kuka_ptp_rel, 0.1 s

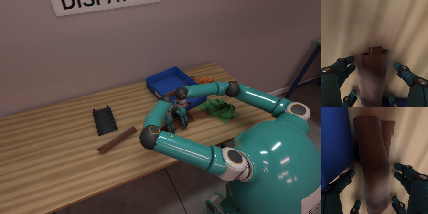R joints 113 12 -70 60 86 -93 -110, 507 133 26, 0 -1 -100, -100 -4 0, 90, tips 0 -54 146, 12 53 147, -12 53 147. L joints 116 73 -95 104 -78 75 56, 503 235 23, -1 0 -100, 100 5 -1, 89, tips 0 54 146, 12 -53 147, -12 -52 147. Torso joints 411. Base. Camera -80 675 977, 57 -39 -72, -56 -83 1

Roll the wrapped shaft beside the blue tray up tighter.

R: PTP_REL {A1 -0.18, A2 -0.07, A3 -0.07, A4 0.00, A5 -0.13, A6 0.14, A7 0.02}
R: GRIP(90.2)
L: PTP_REL {A1 -0.20, A2 -0.05, A3 -0.06, A4 0.06, A5 -0.18, A6 -0.21, A7 0.08}
L: GRIP(90.0)
